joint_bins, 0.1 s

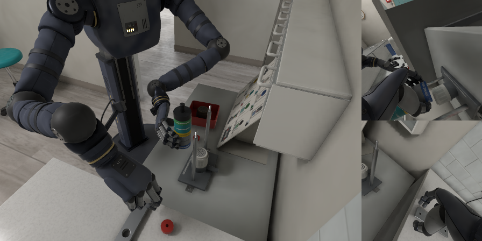R joints 44 47 -22 84 58 -77 -11, 624 -373 203, 1 -5 -100, 92 38 -1, 42, tips 15 18 124, 24 76 126, 6 76 125, -10 40 66, -21 39 60. L joints 61 4 -108 98 -19 -75 22, 504 -127 114, 91 22 -34, -23 97 0, 49, tips 15 -14 125, 21 -78 126, 4 -78 125, -12 -77 122, -27 -76 109. Torso joints 682. Camera 865 -474 661, -53 51 -68, 69 72 0

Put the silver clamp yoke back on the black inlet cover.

136 126 129 110 132 128 116 113 128 128 128 128 128 128 128 128 128 128 128 128 128 128 128 128 128 128 128 128 128 128 92 129 128 128 128 128 128 128 128 128 128 128 128 128 128 128 128
